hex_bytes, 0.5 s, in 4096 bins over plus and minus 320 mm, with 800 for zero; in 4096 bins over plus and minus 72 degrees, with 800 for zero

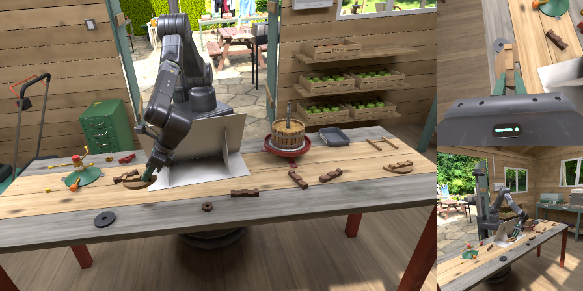R -276 506 712, -59 81 0, 0 0 100, 17. Base. Camera 663, -3 50 87, 100 7 0

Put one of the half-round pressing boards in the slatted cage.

9758895CA800800800FFC800800800
